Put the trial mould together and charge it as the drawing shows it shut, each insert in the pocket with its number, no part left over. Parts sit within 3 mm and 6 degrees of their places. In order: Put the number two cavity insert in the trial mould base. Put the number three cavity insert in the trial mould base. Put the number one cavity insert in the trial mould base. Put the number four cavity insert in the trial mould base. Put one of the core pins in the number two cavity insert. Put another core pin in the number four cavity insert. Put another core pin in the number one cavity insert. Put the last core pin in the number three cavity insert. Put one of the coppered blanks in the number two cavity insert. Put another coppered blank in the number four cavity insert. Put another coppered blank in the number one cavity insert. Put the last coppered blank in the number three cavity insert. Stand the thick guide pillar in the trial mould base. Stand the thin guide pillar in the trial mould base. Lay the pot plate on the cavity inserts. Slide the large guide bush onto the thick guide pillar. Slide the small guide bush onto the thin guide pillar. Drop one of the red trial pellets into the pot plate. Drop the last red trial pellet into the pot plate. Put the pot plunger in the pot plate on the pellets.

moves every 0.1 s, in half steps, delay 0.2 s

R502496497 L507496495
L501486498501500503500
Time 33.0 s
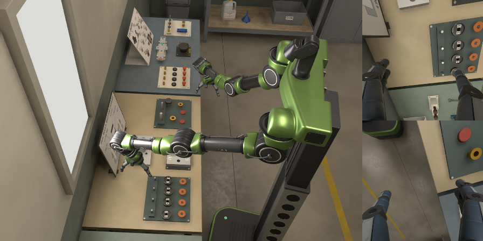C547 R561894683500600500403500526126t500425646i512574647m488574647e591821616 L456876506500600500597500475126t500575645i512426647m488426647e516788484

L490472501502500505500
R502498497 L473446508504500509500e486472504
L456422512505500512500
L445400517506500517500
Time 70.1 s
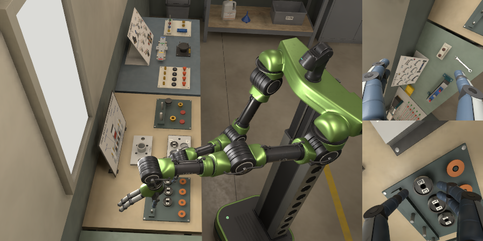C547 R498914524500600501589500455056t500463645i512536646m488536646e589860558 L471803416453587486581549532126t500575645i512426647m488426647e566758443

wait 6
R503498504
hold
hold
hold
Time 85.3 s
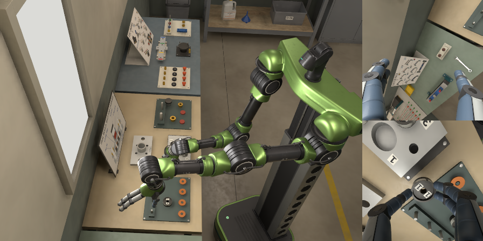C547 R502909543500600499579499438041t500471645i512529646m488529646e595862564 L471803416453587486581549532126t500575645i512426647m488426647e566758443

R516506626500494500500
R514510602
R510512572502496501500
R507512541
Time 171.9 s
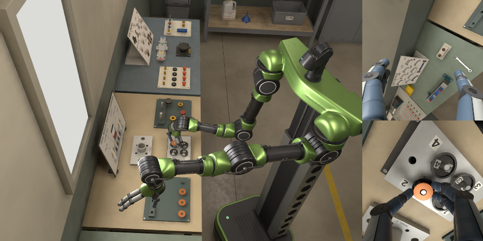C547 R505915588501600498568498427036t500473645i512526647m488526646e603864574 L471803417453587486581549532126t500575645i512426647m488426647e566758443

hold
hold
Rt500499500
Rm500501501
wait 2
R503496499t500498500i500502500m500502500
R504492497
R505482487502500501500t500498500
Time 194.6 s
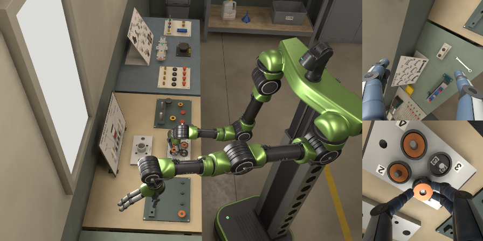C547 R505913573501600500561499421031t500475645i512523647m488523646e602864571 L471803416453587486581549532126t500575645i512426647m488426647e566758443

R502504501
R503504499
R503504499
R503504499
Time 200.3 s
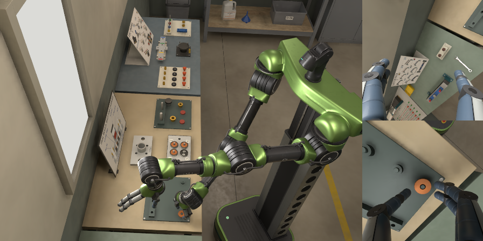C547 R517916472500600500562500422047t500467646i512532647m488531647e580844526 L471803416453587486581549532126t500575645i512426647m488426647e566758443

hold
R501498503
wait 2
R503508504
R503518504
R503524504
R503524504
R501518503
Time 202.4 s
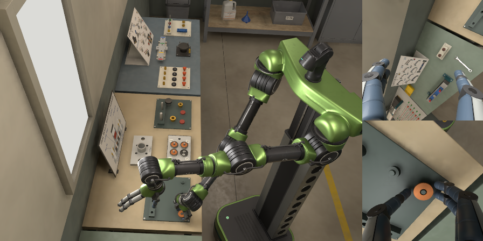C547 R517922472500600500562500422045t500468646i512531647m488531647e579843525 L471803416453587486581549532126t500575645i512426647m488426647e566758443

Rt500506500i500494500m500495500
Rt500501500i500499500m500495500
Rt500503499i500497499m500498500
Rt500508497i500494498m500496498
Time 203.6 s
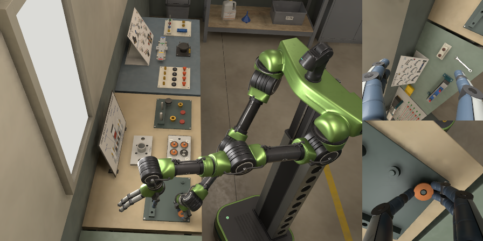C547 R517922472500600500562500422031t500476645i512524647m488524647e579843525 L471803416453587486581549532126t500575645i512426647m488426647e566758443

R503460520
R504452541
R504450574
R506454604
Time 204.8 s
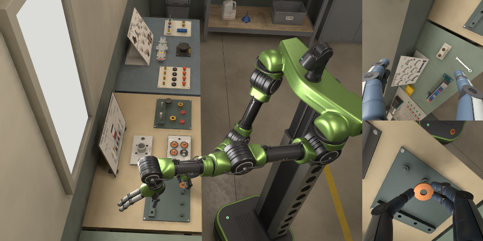C547 R518907511500600499562499422031t500476645i512524647m488524647e594861554 L471803416453587486581549532126t500575645i512426647m488426647e566758443

R507502637
R507504637500500500500
R507506637
R507508637
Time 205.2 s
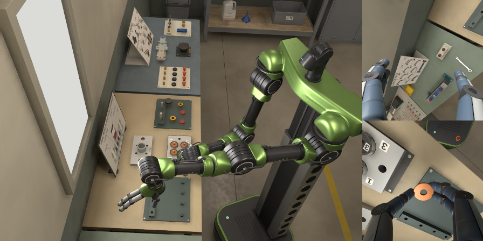C547 R519907534501600499562498422031t500476645i512524647m488524647e603864565 L471803416453587486581549532126t500575645i512426647m488426647e566758443

R509508631500500500500
R506510623
R507512598
R505514572
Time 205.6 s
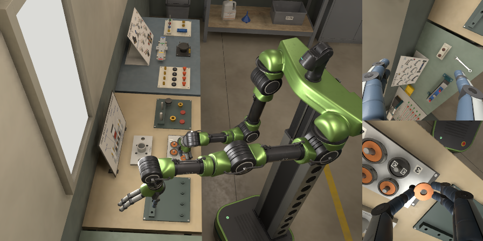C547 R520909558502600498562497422031t500476645i512524647m488524647e612865572 L471803416453587486581549532126t500575645i512426647m488426647e566758443

R504514541
R502512522
R502508508
hold
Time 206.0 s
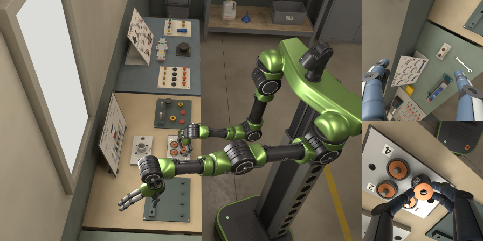C547 R520911572502600498562497422031t500476645i512524647m488524647e616865573 L471803417453587486581549532126t500575645i512426647m488426647e566758443

hold
hold
R503498499
hold
R504498497
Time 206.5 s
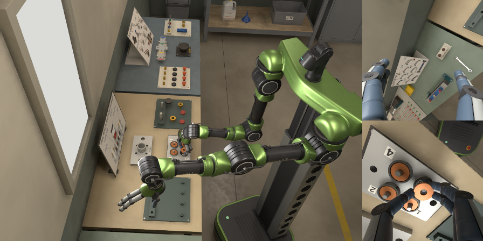C547 R521912573502600498562497422031t500476645i512524647m488524647e616865573 L471803416453587486581549532126t500575645i512426647m488426647e566758443

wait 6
R501500498
R501504498497500501500
R503506499496500503500
R502506501
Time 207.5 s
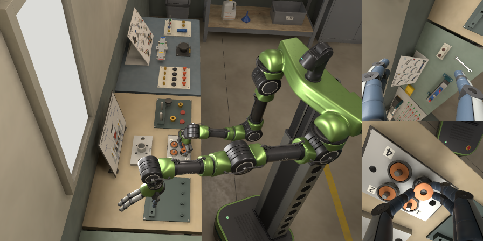C547 R521912572502600498562497422031t500476645i512524647m488524647e616865573 L471803416453587486581549532126t500575645i512426647m488426647e566758443

R502504501t500510498m500491497
R502504501
R502504501
R503506499
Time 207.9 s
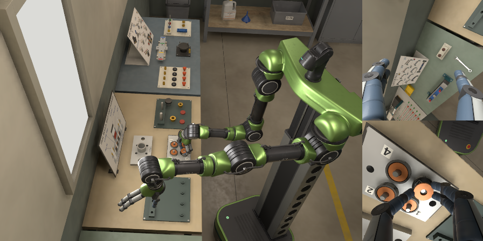C547 R521913572501600496562497422031t500476645i512524647m488524646e617865573 L471803416453587486581549532126t500575645i512426647m488426647e566758443

hold
hold
hold
hold
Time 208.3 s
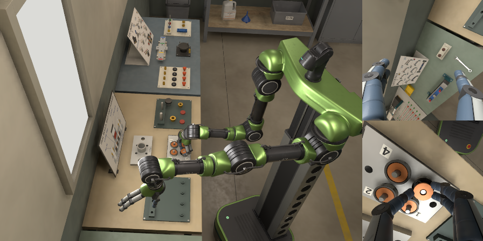C547 R521915572501600496562497422031t500476646i512524646m488524646e617865573 L471803416453587486581549532126t500575645i512426647m488426647e566758443

Rt500505499i500496499m500496499
Rt500501500i500499500m500499500
Rt500499500i500502500m500501500
Rt500497500i500503500m500503500
Rt500496500i500504500m500504500
Ri500504500m500504500
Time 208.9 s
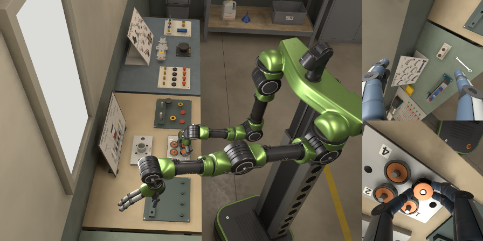C547 R521915572501600496562497422034t500474646i512525647m488525646e617865573 L471803416453587486581549532126t500575645i512426647m488426647e566758443

Rt500497500i500502500m500502500
Ri500501500m500501500
Rm500501500
hold
hold
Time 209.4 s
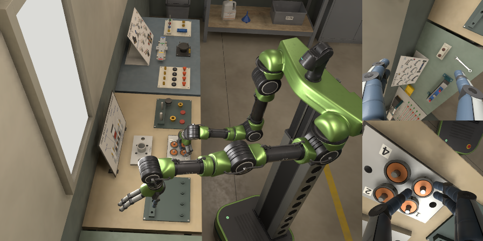C547 R521915572501600496562497422043t500469646i512529647m488529646e617865573 L471803416453587486581549532126t500575645i512426647m488426647e566758443

hold
R502488501
R502478501
R502472501
R502474501
R503480499
R502484501
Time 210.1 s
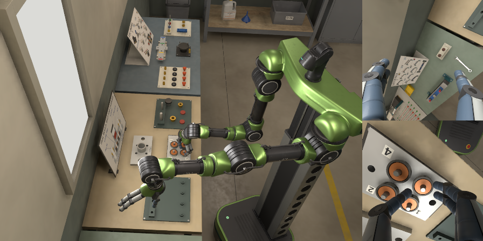C547 R521911572501600496562497422043t500469646i512529647m488529646e616865573 L471803416453587486581549532126t500575645i512426647m488426647e566758443

hold
R502494501
hold
hold
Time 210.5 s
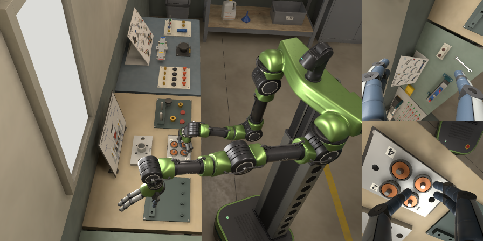C547 R521909572500600496562497422043t500469646i512529647m488529646e616865573 L471803416453587486581549532126t500575645i512426647m488426647e566758443

hold
R499484506t500506499i500495500m500495500
R493468517502502501500
R480452544t500506500i500495500
R466446568502504501500t500505500i500495500m500495500
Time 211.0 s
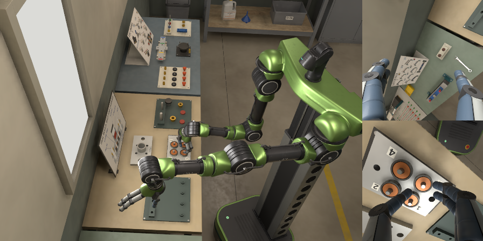C547 R520908573501600496562497422038t500472646i512527647m488527646e616865573 L471803416453587486581549532126t500575645i512426647m488426647e566758443

R452450593t500501500i500498500m500499500
R447456606503504499500t500505498i500495499m500496499
R443466613503504499500t500502500i500499500m500499500
R442474614t500505499i500497499m500497499
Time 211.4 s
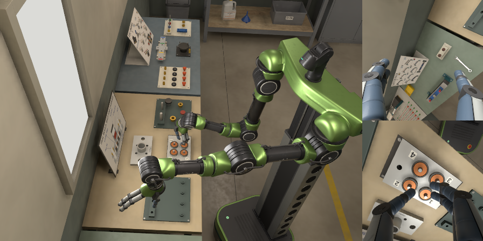C547 R513899587500600497560497420028t500477645i512522647m488523646e607865573 L471803416453587486581549532126t500575645i512426647m488426647e566758443

R442482614502504501500t500499501i500500501m500499501
R442486614502504501500
R444492615503504502500
R441498616503504502500
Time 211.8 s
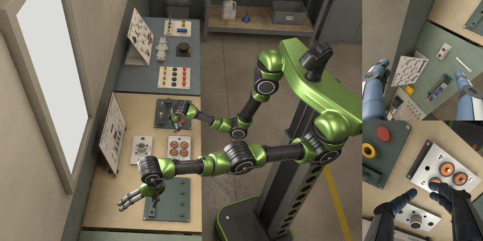C547 R502895606501600498558498419025t500479645i512521647m488521647e594863578 L471803417453587486581549532126t500575645i512426647m488426647e566758443

R441502616503504502500
R442506614503506502500
R446506607
R451508599502504501500
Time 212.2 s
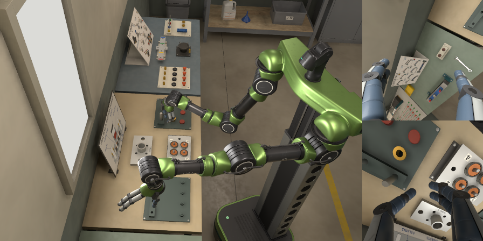C547 R492896626501600499556499417026t500478645i512521647m488521647e582858585 L471803417453587486581549532126t500575645i512426647m488426647e566758443

R463508578
R474510554502502501500
R486512529
R495510513
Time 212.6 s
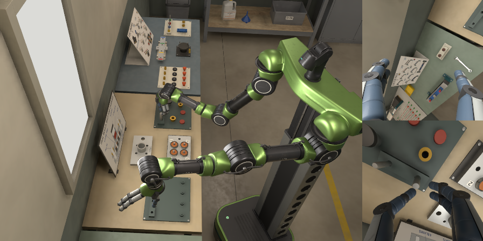C547 R484898641501600499555499416026t500478645i512521647m488521647e573853592 L471803417453587486581549532126t500575645i512426647m488426647e566758443

R500506504
hold
hold
hold
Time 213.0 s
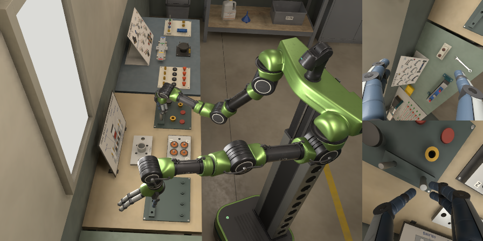C547 R483899643500600500555499416026t500478645i512521647m488521647e572852593 L471803417453587486581549532126t500575645i512426647m488426647e566758443

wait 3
R502512497
R502526497
R502534497
R503530499
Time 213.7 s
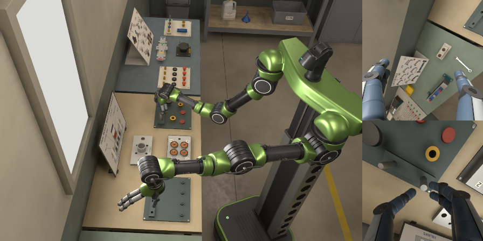C547 R483902643500600500555500416026t500478645i512521647m488521647e572852593 L471803417453587486581549532126t500575645i512426647m488426647e566758443

R503524499
R503516499
hold
hold
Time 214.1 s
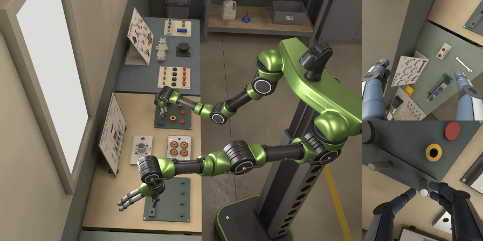C547 R483906643500600500555499416026t500478645i512521647m488521647e572852593 L471803417453587486581549532126t500575645i512426647m488426647e566758443

hold
Rt500504500i500494500m500495500
Rt500505500m500494500
Rt500505500i500493499m500494500
Rt500505500i500493499m500494500
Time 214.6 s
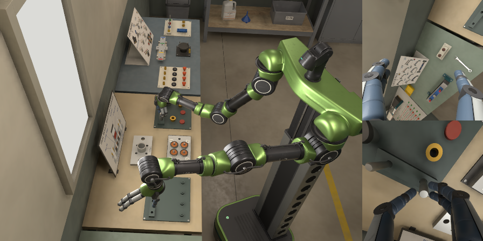C547 R483907643500600500555500416022t500480646i512518647m488519647e572852593 L471803417453587486581549532126t500575645i512426647m488426647e566758443

Rt500505500i500494500m500494500
Rt500501500i500499500m500494500
Rt500504498i500497498m500497498
Rt500511495i500492496m500492496
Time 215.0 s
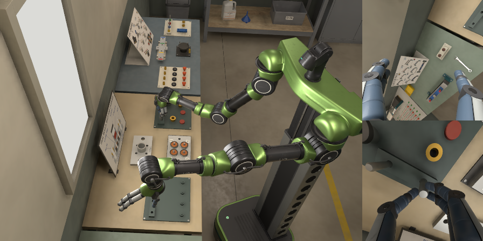C547 R483907643500600500555500416012t500484646i512513648m488513648e572852593 L471803417453587486581549532126t500575645i512426647m488426647e566758443

Rt500513494i500490496m500491496
Rm500491496
hold
Rt500511496
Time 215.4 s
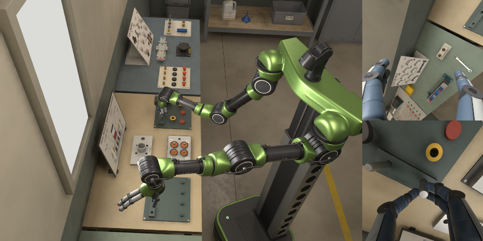C547 R483907643500600500555499416010t500485645i512513646m488513647e572852593 L471803417453587486581549532126t500575645i512426647m488426647e566758443

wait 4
R503494499
hold
hold
R503484499
R503474499
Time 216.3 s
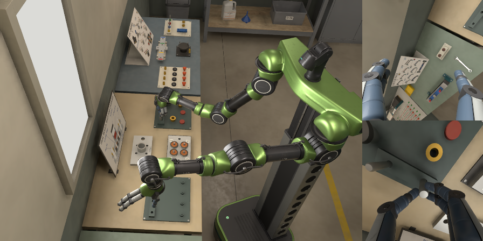C547 R483907643500600500555500416010t500485645i512512646m488513647e572852593 L471803417453587486581549532126t500575645i512426647m488426647e566758443

R503462499
R505454496
R509452484t500512495i500489496m500490496
R515454465t500514494i500488495m500488495
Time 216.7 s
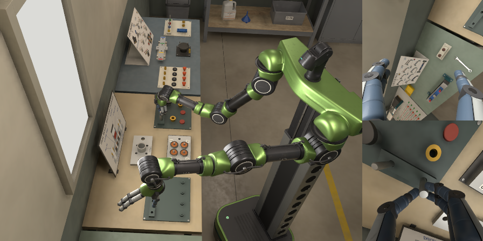C547 R483902643500600500555500416010t500486645i512513646m488513647e572852593 L471803417453587486581549532126t500575645i512426647m488426647e566758443

R527462432t500516493i500487494m500487494
R535468405
R543476384500500500500
R545478376m500487495
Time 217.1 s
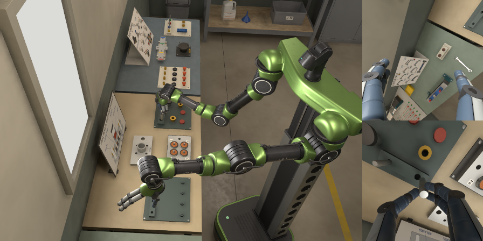C547 R486896633500600500555500416009t500486645i512512646m488512646e576855588 L471803417453587486581549532126t500575645i512426647m488426647e566758443

R547482372
R547486372
R547492372
R547494372
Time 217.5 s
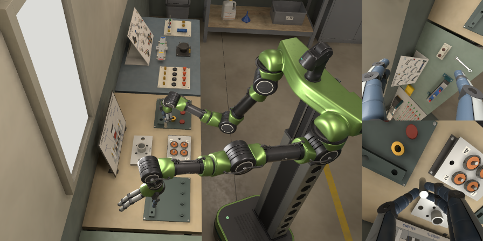C547 R494893612500600500555501416009t500486645i512512646m488512646e585860580 L471803416453587486581549532126t500575645i512426647m488426647e566758443

R547496372
R547496372
R545498372
R545498372
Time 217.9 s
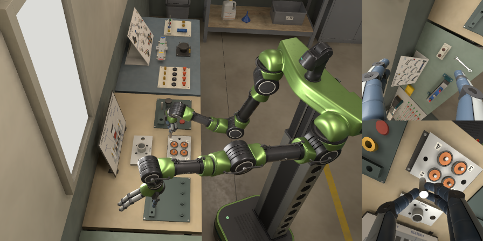C547 R501892591500600500555501416009t500486645i512512646m488512646e594863574 L471803417453587486581549532126t500575645i512426647m488426647e566758443

R546500374
R543500379
R538512400
R530524423
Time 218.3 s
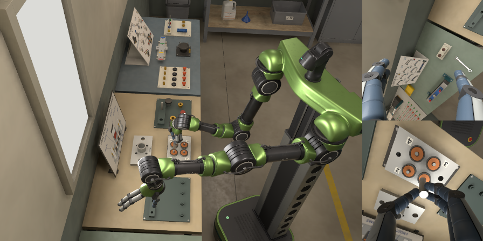C547 R509892569500600500555501416009t500486645i512512646m488512646e599864570 L471803416453587486581549532126t500575645i512426647m488426647e566758443

R520536452
R510540474
R506534490
R502524497
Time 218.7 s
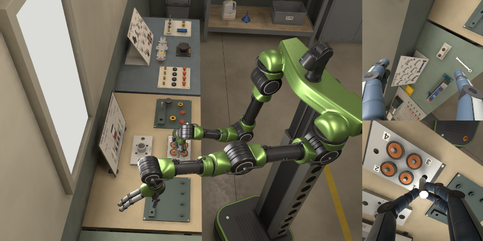C547 R512897559500600500555500416009t500486645i512512646m488512646e602864569 L471803416453587486581549532126t500575645i512426647m488426647e566758443

hold
hold
hold
hold
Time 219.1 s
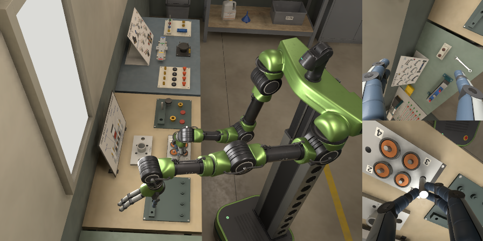C547 R512901559500600500555500416009t500486645i512512646m488512646e603864569 L471803416453587486581549532126t500575645i512426647m488426647e566758443

hold
hold
R502498501
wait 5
R503500502498500499500
R503502502497500498500
R503502502495500497500
R503502502
hold
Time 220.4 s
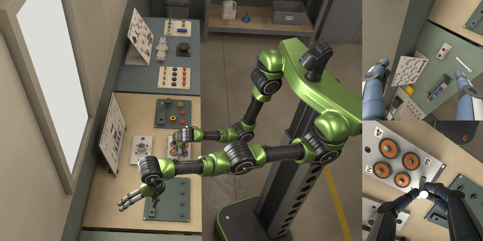C547 R512902559501600499555499416009t500486645i512512646m488512646e603864569 L471803416453587486581549532126t500575645i512426647m488426647e566758443

R502502501
R503502499
R503504499
R503506499t500515494m500487494
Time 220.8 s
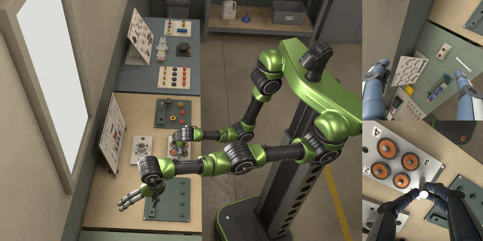C547 R512902559502600497555497416009t500486645i512512646m488512646e603864569 L471803416453587486581549532126t500575645i512426647m488426647e566758443

R502508501
R502510501
R502510501
R503512499
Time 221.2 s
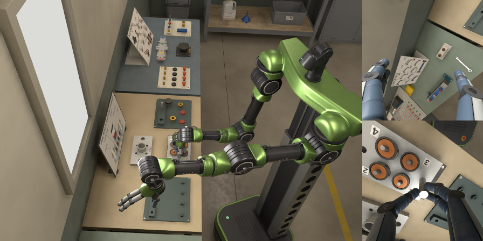C547 R513904559502600497555497416009t500486645i512512646m488512646e603864569 L471803416453587486581549532126t500575645i512426647m488426647e566758443

R503512499
R503512499
R502512501
R502508501
